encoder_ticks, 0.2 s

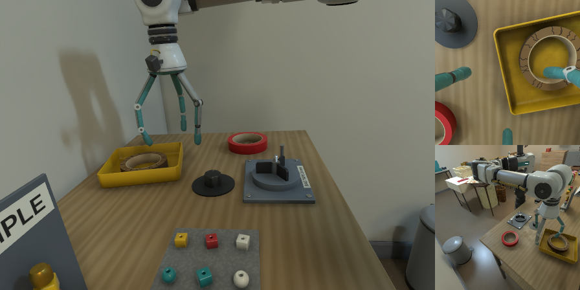R joints 107 21 -101 62 -79 87 -149, 679 -55 72, 0 0 -100, 99 17 0, 114, tips 0 -63 199, 54 31 199, -55 32 199. Torso joints 252. Base. Camera 184 258 270, 70 -62 -37, -68 -73 -8
3265,2287,898,2758,1152,3041,349,114,0,-63,199,54,31,199,-55,32,199,252,0,0,2048

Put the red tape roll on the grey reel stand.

3280,2407,892,2875,1143,3038,334,114,0,-63,199,55,31,199,-55,32,200,251,0,0,2048
